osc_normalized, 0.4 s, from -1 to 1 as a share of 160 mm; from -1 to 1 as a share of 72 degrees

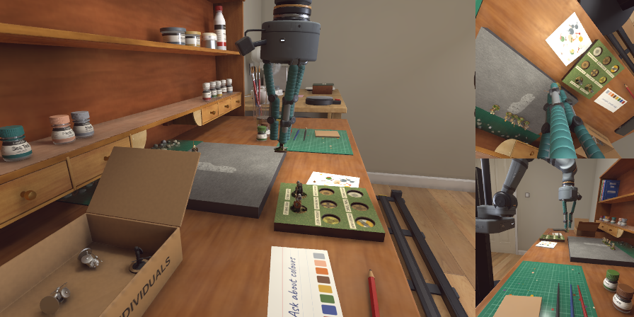R 565 -70 112, 6 -1 -100, -99 11 -6, 13. Base. Camera 489 464 245, 28 -90 -32, -96 -29 -2

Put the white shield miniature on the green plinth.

[-0.340, 0.103, -0.004, -0.055, 0.051, -0.456, 0.87, 0.000, 0.000, 0.000]
